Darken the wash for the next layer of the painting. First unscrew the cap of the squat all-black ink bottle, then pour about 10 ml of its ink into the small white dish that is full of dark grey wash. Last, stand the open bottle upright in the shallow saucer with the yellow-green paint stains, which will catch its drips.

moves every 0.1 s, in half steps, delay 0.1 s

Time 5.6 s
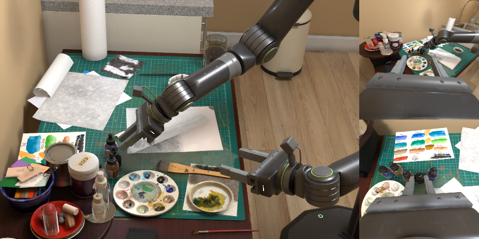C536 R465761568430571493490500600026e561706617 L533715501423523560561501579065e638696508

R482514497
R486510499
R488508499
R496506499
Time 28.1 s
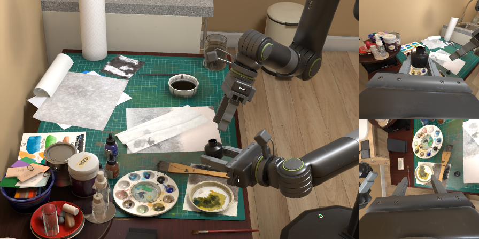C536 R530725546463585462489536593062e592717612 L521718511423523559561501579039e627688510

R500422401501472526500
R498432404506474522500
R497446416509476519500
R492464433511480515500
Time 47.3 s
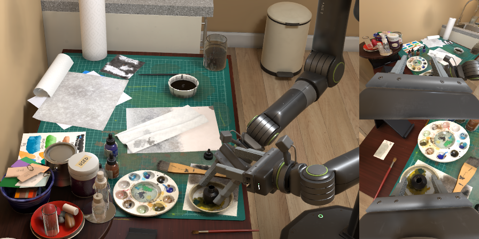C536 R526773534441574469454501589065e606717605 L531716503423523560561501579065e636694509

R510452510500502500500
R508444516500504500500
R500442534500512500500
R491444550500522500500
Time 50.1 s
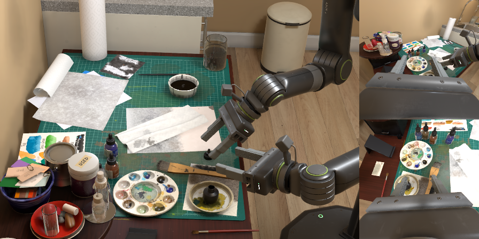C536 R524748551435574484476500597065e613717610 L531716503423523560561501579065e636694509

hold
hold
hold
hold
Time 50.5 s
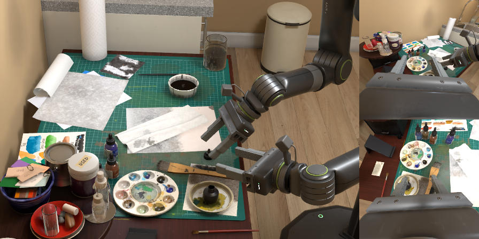C536 R524748551435574484476500597065e613717610 L531716503423523560561501579065e636694509

done
